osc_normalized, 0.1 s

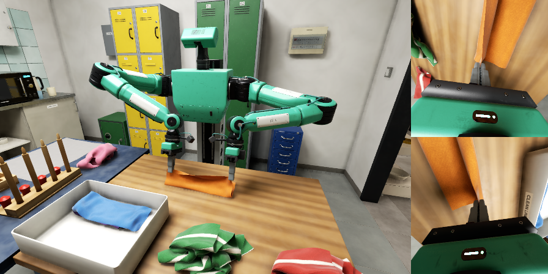R 529 -7 66, 32 1 -95, 95 -4 32, 2. L 529 258 76, 32 0 -95, -95 4 -32, 2. Base. Camera 1189 341 516, -89 -26 -38, -28 96 0

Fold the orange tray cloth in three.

[-0.041, 0.001, -0.026, -0.001, -0.059, 0.001, 1.00, -0.042, 0.001, -0.030, -0.004, -0.056, 0.001, 0.98, 0.000, 0.000, 0.000]
